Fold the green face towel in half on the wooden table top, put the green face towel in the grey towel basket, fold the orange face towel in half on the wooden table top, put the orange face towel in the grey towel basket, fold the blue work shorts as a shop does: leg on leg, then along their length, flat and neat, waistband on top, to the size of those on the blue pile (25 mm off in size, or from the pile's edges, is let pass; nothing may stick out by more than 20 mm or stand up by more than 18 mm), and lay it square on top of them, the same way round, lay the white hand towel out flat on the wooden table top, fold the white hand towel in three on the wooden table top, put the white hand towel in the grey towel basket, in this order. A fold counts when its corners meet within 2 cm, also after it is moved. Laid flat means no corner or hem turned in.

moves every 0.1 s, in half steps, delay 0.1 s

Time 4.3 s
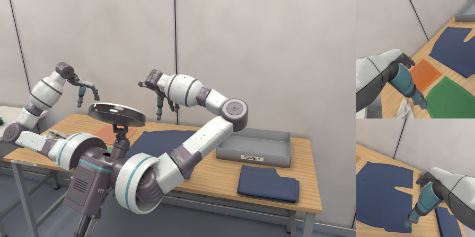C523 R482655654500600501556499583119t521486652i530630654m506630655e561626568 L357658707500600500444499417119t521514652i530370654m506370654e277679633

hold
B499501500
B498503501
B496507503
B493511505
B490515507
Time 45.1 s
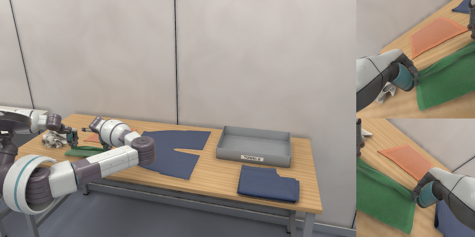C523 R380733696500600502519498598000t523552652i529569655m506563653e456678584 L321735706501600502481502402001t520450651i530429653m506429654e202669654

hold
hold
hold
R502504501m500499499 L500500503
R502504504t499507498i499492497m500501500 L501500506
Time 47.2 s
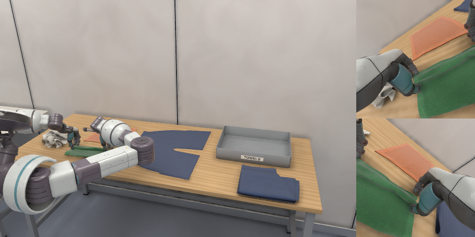C523 R381735700500600502519498598040t521525653i530585654m506585654e454679586 L321736711501600502481502402035t521470653i530416655m506415654e204669655

Rt501501500
Rt501503500
Rt501504500 Lt500499500
Rt501504500 Lt500497500i500502500m500501500
Rt501504501 Lt500493499i500504499m500502499
Rt501504501 Lt500492499i500505499
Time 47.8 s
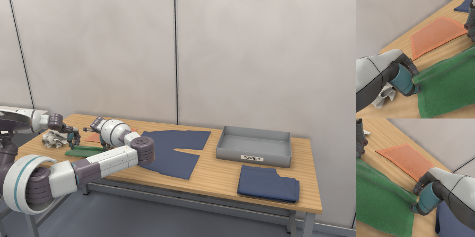C523 R381735700500600502519498598037t521528653i530585654m506585654e454679586 L321736711501600502481502402034t522470653i530416655m506415654e203669655

Lt500494499m500502500
Rt500503500 Lt500498500i500501500
R499498502 Lt500501500
R500490500 L500490500
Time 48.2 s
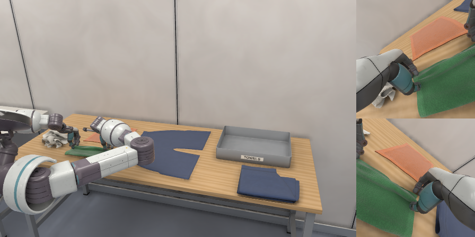C523 R381735700500600502519498598034t522531654i530585654m506585654e454679586 L321736711501600502481502402025t522464652i530420654m506417654e203669655

R500480500e500484500 L500478500e498496499
R501468498 L500464497t500501500e497492498
R499462494t500499499 L498462493t500504501i500495501m500497500
R496460482 L495460486
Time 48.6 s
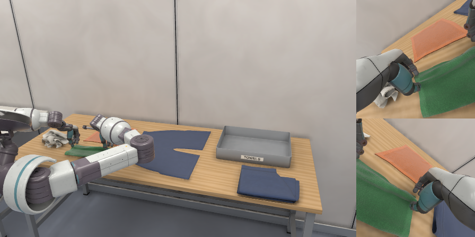C523 R381731700500600502519498598033t522532654i530585654m506585654e454676586 L321732711501600502481502402026t522465652i530420654m506418654e203668655

R494466471 L493464475
R490472463 L491470469
R488478462 L489478467
R490484466 L490486470
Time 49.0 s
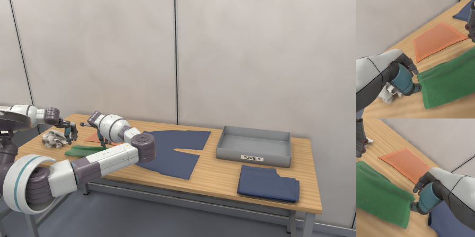C523 R379723693500600502519498598034t522531653i530585654m506585654e456673584 L320724705501600502481502402033t522469653i530415655m506415654e201664653

R493490475 L494492478e489498495
R497496488e504490495 L497496488e495504496
hold
R500500500
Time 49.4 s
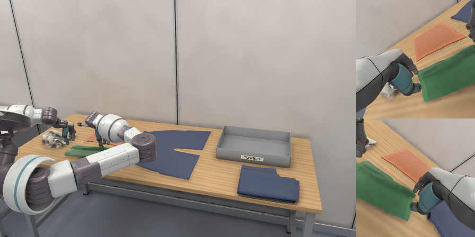C523 R378721689500600502519498598034t522531653i530585654m506585654e457672581 L318722701501600502481502402033t522469653i530415655m506415654e199664652

hold
Rm500499500 L502500501t500499500i500502500m500501500
R500502500i500501500m500500501 L504502508t500496499m500501500
R500506500t500504500i500498500m500499500 L505506516t500493499i500504499
R499512502503502500500t500502500m500498500 L507512525500502500500t500497500i500503500m500502500
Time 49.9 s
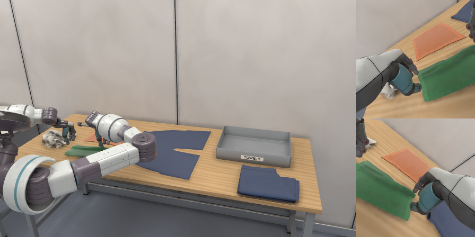C523 R378721689500600502519498598034t522531653i530585654m506584654e457672581 L319722702501600502481502402032t522468653i530416655m506415654e199664652

R499516502t500503501i500495501m500494500 L508516530t500498500i500504500m500504500
R500518500503502500500t500503500m500495500 L509518531500502500500t500498500i500504500m500504500
R500518500504502498500t500505500i500495500m500495500 L509518529500502500500t500497500i500505500m500504500
R500522500i500494500m500495500 L507522525500502500500i500505500m500504500
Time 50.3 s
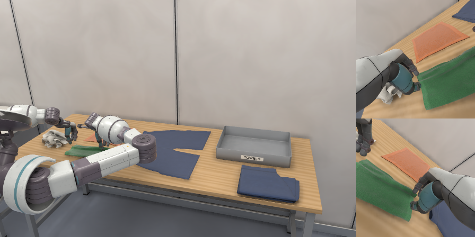C523 R378724689501600503520497598026t522534653i530582655m506580655e458673581 L320725708500600501480502402024t522464653i530421655m506419654e201665654

R499524502503502500500t499503500i500493499m500495500 L505524521500502500500t500498500i500505500m500504500e508518506
R500526503t499503500i500494500m500495500 L504526518t500497500m500504500
R500528503t500503500i500496500 L504528515i500503500m500504500
R502528501t500504500 L502526511t499497500m500504500
